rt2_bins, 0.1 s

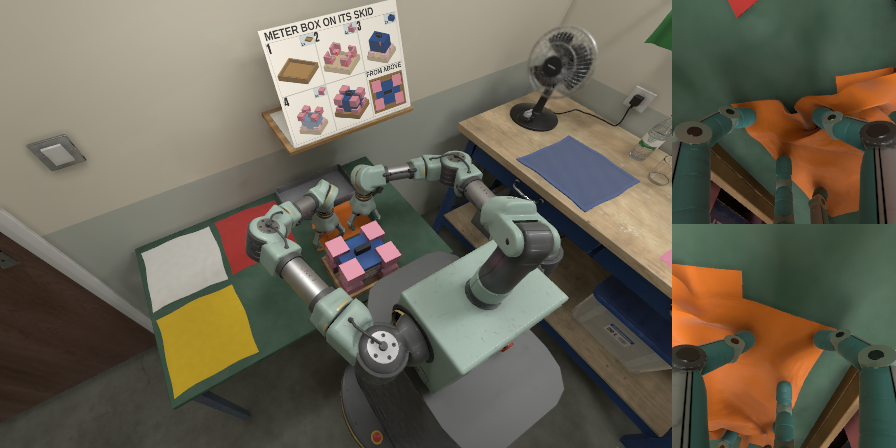R 530 -74 17, 0 0 -100, -96 28 0, 66, tips 0 -41 147, 36 20 147, -36 21 147. L 533 77 17, 0 0 -100, 100 -5 0, 63, tips 0 40 147, 34 -20 147, -34 -20 147. Base. Camera -51 368 993, 51 -29 -81, -50 -87 0

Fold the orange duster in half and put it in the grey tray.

0 128 128 126 128 128 128 136 128 128 128 128 128 128 128 128 128 128 128 126 128 128 128 141 128 128 128 128 128 128 128 128 128 128 128 128
